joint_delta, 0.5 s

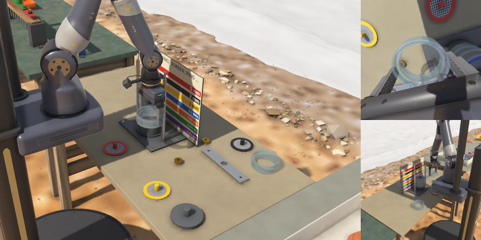R joints 25 34 122 -1 23 -24, 326 -125 172, 1 -1 -100, 0 100 -1, 104. Torso joints 581. Base. Camera -381 -1228 975, 51 67 -53, 81 -58 5

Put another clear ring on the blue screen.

R291420494509587701488 B500500500
